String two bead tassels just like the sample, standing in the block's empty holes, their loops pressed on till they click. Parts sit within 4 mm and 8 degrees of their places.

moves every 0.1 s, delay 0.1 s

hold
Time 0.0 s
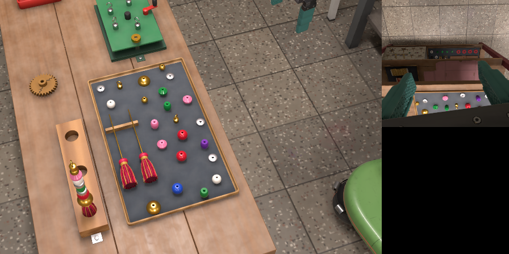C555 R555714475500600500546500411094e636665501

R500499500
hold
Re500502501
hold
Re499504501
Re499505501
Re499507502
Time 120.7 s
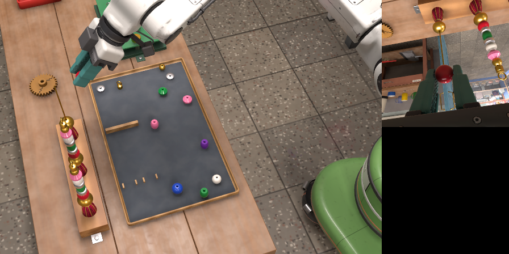C555 R435714428439577480532500405025e547664480

R474497494
R478500494
R484501495
R492501498
hold
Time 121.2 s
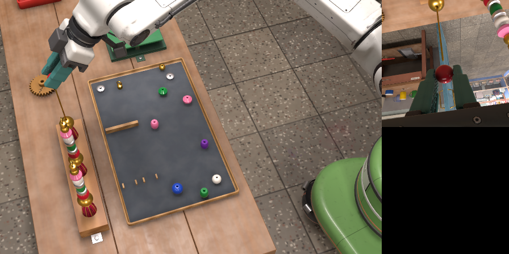C555 R423712425439577480532500405025e537666472

hold
hold
R501504500
R501507500
R501509500
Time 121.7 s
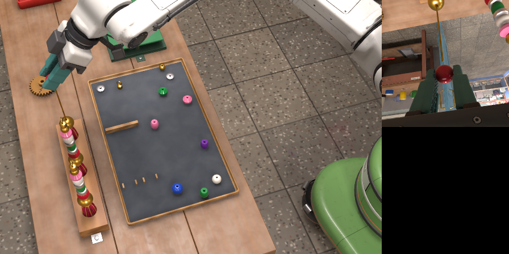C555 R422713425439577480532501405025e537666471

R500509500
R500513500e498504500
R500519500
R500528501
R500537500
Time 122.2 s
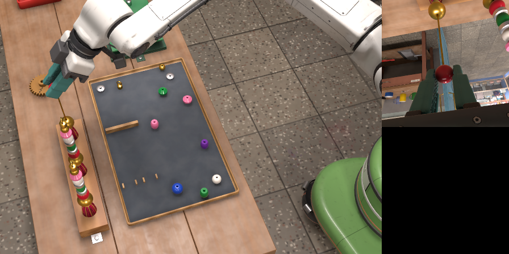C555 R422721425439577480532501405025e536670472

R501542500e496524502
R501542499e497521501
R500535500
R500527500
R500518500
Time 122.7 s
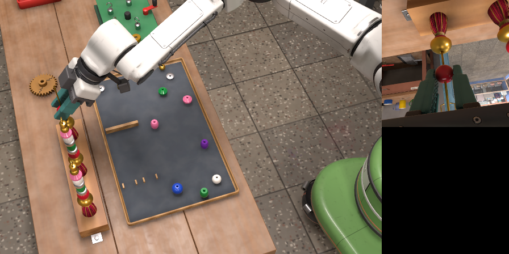C555 R422741425439577480532501405025e535681473

R500512500500500500511
R500506500
hold
hold
hold
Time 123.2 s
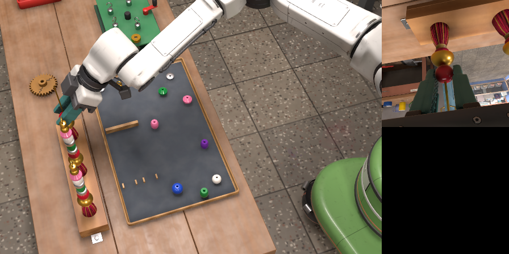C555 R422746425439577480532501405025e535686473

hold
hold
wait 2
R508499503
R516498506500501500497
R523499516500502500500e520495519
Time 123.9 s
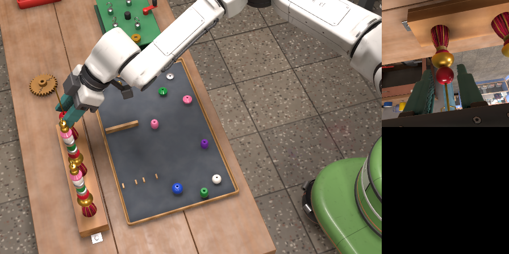C555 R424746426439577480531501405036e535686474

R525504525500503500500e524498522
R520512538499506500500e523507520
R511520547499509500500e521514518
R506524551500510500500e516517514
R504522551500510500500
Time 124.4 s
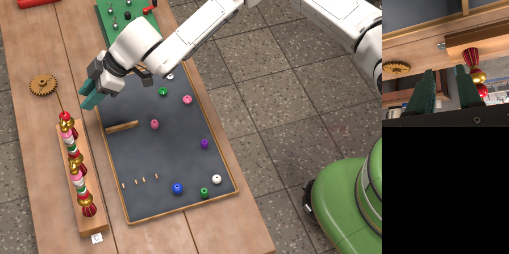C555 R433752444437576487521500402033e547688484

R504524548500509499500
R503518542500508500500
R503514531500506500500
R502509520500504500500
R501504510e502500501
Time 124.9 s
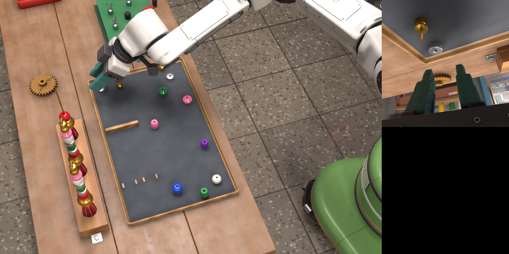C555 R435762466436577495507500400033e553696488

hold
hold
R500499499500501500500
hold
hold
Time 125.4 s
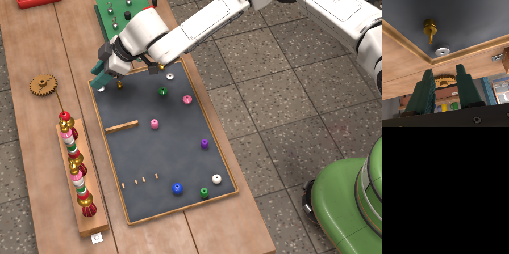C555 R435762467436577497505500400033e554696489

R500507500
R500515500
R500518499
R500515500
R500510500
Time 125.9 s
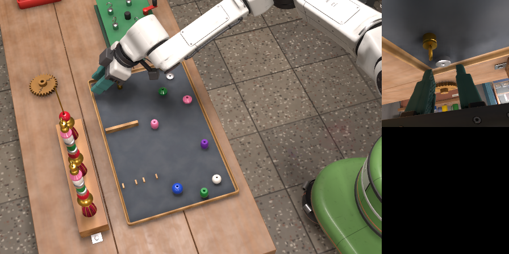C555 R435768467436577497505500400033e553700488

R500504500500499500486
R500501499
R500501500
hold
hold
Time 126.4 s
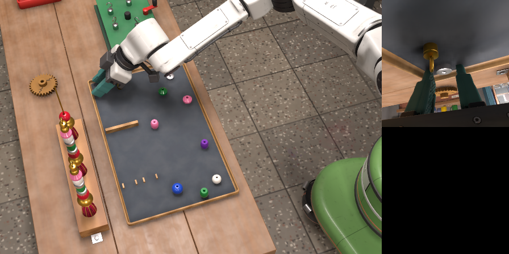C555 R435770467436577496506500400032e553702488

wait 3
R500500500500500500497
hold
hold
R500492500
R500482499e500486502
R500469495e501477503
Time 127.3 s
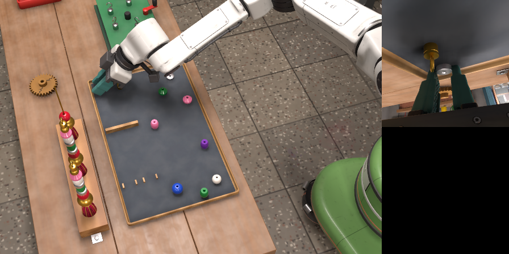C555 R435770467436577496506500400021e553701488

R500461489500498500500e499470502
R500456480500496500500e499467501
R499454472500494500500e497466498
R498456466500493500500e495468495
R498454465500493500500
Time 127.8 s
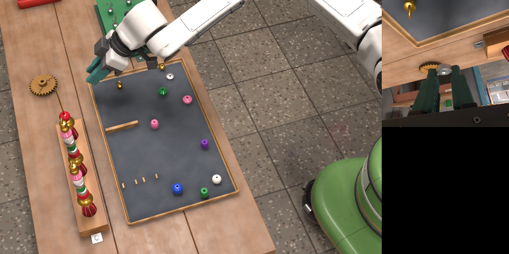C555 R435750459436577493511500401021e553687488

R499456465500493500500
R498454466500493500500
R498455466500493500500e492470488
R497457465500493500500e491470486
R493463469500494500500
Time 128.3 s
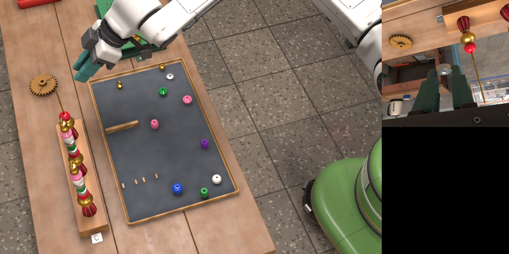C555 R434725441437577485524500403021e549671484

R487471472500494500500
R481482478
R478491484
R479498489
R483500493e485502486
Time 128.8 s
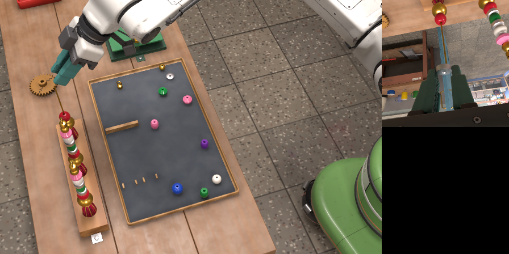C555 R426712427439577480531500405021e541665475

R491501497500500500500
R497500500
hold
R500499500
hold
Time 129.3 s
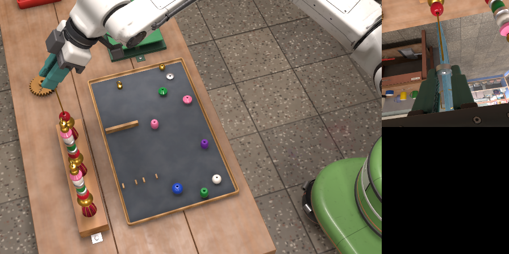C555 R422713425439577480531500405021e537666471

hold
R501503500
R501507500
R501510500
R501511500
R501517500
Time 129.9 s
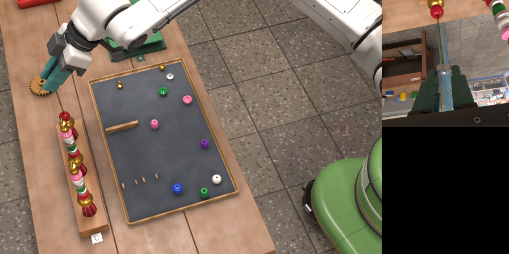C555 R422716425439577480531500405021e537668472

R500525500e499511502
R500535501e497516502
R500540500e497520502
R500538500
R501529499
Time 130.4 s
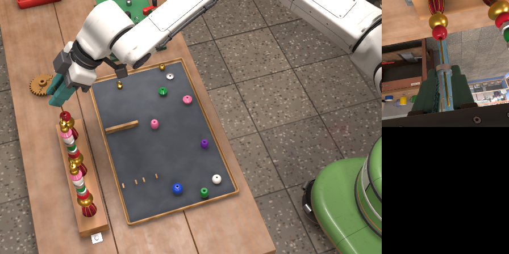C555 R422730425439577480531500405021e536675472

R501520500
R500513500500500500511
R500507500
R500502500
hold
